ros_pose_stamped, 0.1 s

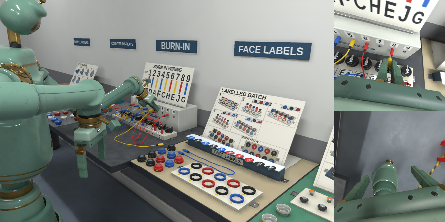R 284 -369 157, -1 0 -100, -54 -84 0, 110. L 680 213 139, 66 24 -71, 34 -94 0, 11. Base. Camera 227 -1131 528, 34 90 -28, 93 -36 -1
right_pose: {position: {x: 0.2842, y: -0.3692, z: 0.1571}, orientation: {x: -0.960, y: 0.280, z: 0.005, w: 0.001}}
right_gripper: {position: 0.1100}
left_pose: {position: {x: 0.6802, y: 0.2131, z: 0.1386}, orientation: {x: -0.910, y: -0.160, z: -0.376, w: 0.066}}
left_gripper: {position: 0.0106}
base: {forward: 0.0000, left: 0.0000, turn_left: 0.000}

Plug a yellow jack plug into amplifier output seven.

right_pose: {position: {x: 0.2840, y: -0.3692, z: 0.1570}, orientation: {x: -0.960, y: 0.279, z: 0.005, w: 0.001}}
left_pose: {position: {x: 0.6901, y: 0.2510, z: 0.1274}, orientation: {x: -0.910, y: -0.159, z: -0.377, w: 0.067}}
left_gripper: {position: 0.0000}
base: {forward: 0.0001, left: 0.0000, turn_left: 0.000}
